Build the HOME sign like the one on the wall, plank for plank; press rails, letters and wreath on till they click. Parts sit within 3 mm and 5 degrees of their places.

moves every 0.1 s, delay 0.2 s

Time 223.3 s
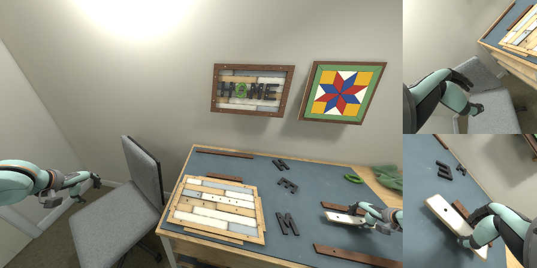C533 R649642317500600502518498598030t513516604i518558605m503558605e626598223 L409604319500600500483500402042t513488605i518434605m503434606e370534236 E500527

R490492500
R480487502
R471489503500500499500
R463494505
R454497506e494510504
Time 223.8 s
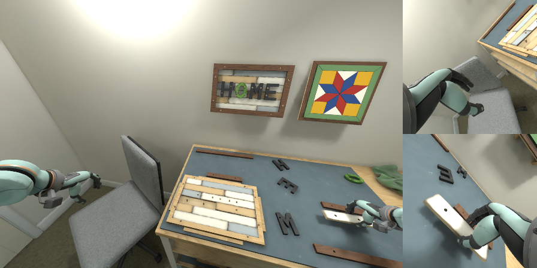C533 R645639317500600502518498598030t513516604i518558605m503558605e626597222 L409604319499600500483500402042t513488605i518434605m503434606e370534236 E500527

R446499507500500500500e491514507
R442499508e490515512
R440498508500500500500e488517516
R439498508
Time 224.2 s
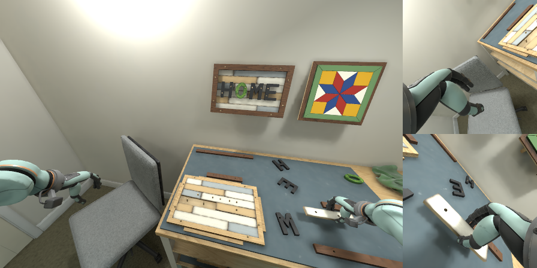C533 R625638320502600502518498598030t513516604i518558605m503558605e624601223 L409604319499600500483500402042t513488605i518434605m503434606e370534236 E500527

R440498508
R440499508500500500500
R440499508
R440498508
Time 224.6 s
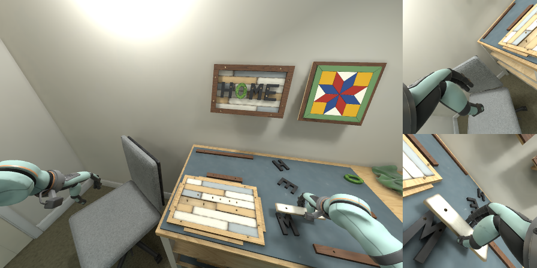C533 R598638324502600502518498598030t513516604i518558605m503558605e618609232 L409605319499600500483500402042t513488605i518434605m503434606e370535236 E500527

R440498508500500500500
R440498508
R440499508
R440499508
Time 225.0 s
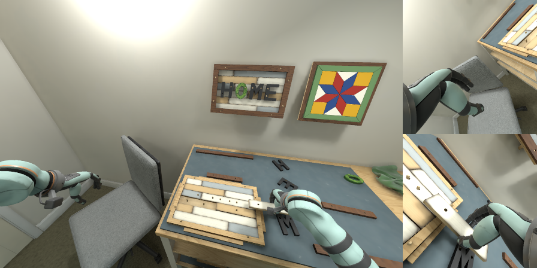C533 R571638328503600502519498598030t513516604i518558605m503558605e605618246 L409605319499600500483500402042t513488605i518434605m503434606e370534236 E500527

R440498508500500500500
R440498508
R441499508
R441499507501500500500e462493527
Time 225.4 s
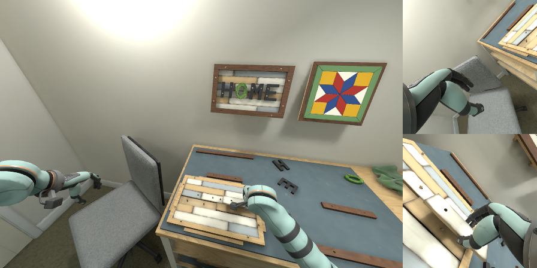C533 R544638332503600501519498598030t513516604i518558605m503558605e584625258 L409605319500600500483500402042t513488605i518434605m503434606e370534236 E500527

R442499507e473483535
R446502507500500500500e472483530
R452506507e468487520
R464508505e475491512
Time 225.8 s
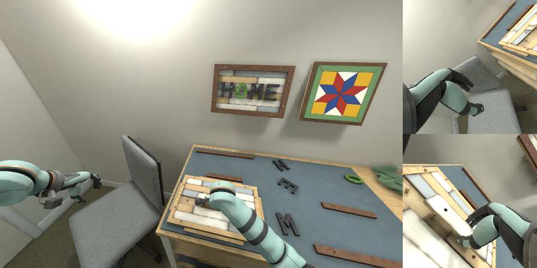C533 R517638336505600502519497598030t513516604i518558605m503558605e567622270 L409605319500600500483500402042t513488605i518434605m503434606e370534236 E500527

R477509502e485494507
R490506500
hold
hold
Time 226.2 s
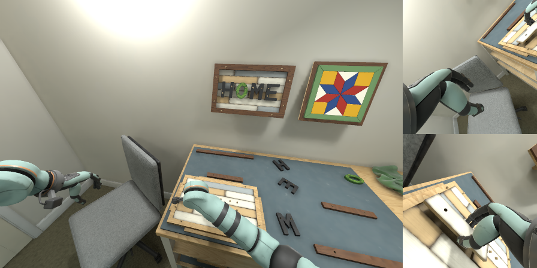C533 R500642338505600502519497598030t513516604i518558605m503558605e556617276 L409605319500600500483500402042t513488605i518434605m503434606e371534235 E500527

hold
hold
hold
hold
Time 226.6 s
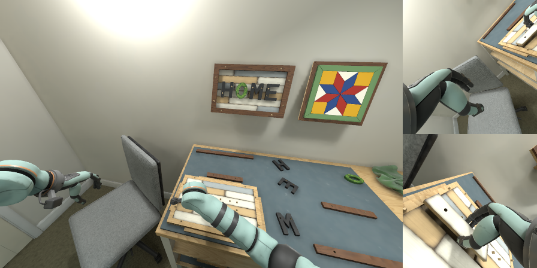C533 R499643338504600502519498598030t513516604i518558605m503558605e555617276 L409604319500600500483500402042t513488605i518434605m503434606e370534235 E500527

R502498499
hold
R502499499
hold
hold
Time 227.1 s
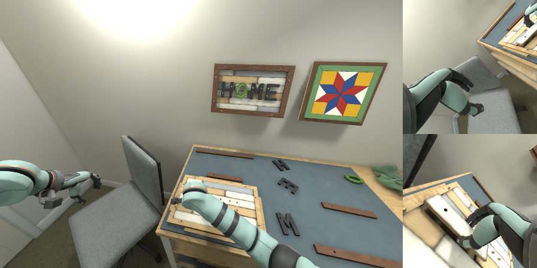C533 R499643338504600502519498598030t513516604i518558605m503558605e555618276 L409604319500600500483500402042t513488605i518434605m503434606e370534235 E500527

R501500499502500501500
R502502500503499503500
R502502500
R501502499
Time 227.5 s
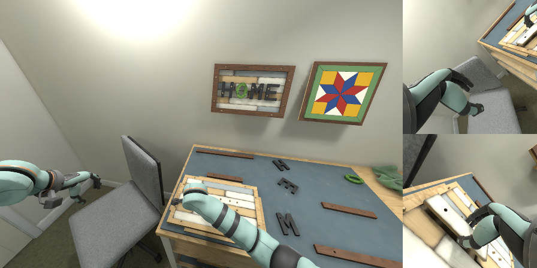C533 R500643338503600503519496598030t513516604i518558605m503558605e556618276 L409605319500600500483500402042t513488605i518434605m503434606e370534235 E500527

R501502499
R501502499
R501502499
R501502499501500500500
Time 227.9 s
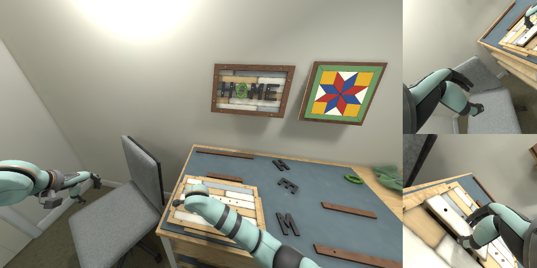C533 R500645339502600504518496598030t513516604i518558605m503558605e558618276 L409604319500600500483500402042t513488605i518434605m503434606e370534236 E500527

hold
hold
hold
R502500499
R502502499
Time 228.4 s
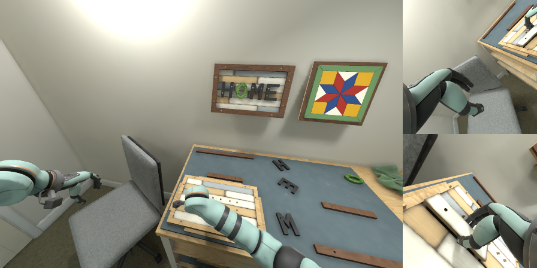C533 R500646338502600505518495598030t513516604i518558605m503558605e558618275 L409604319500600500483500402042t513488605i518434605m503434606e370534235 E500527

R501502499
R500500499
R500499499500500502500
hold
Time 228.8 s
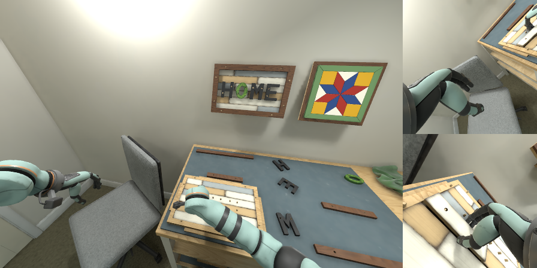C533 R500647339502600505518495598030t513516604i518558605m503558605e559618275 L409604319500600500483500402042t513488605i518434605m503434606e370534236 E500527

R501499499501500501500
hold
hold
R500499498t501507499i500496499m500497499
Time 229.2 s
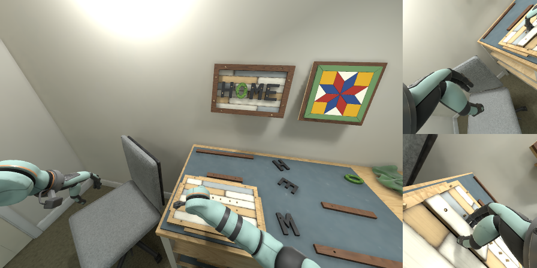C533 R500647339500600505518495598030t513516604i518558605m503558605e559618275 L409604319500600500483500402042t513488605i518434605m503434606e370534236 E500527

R500499497t500499500i500499500m500499500
Ri500501500m500501500
Rt500498500i500501500m500502500
Rt500497500i500502500m500502500
R501499498t500496500i500502500m500503500
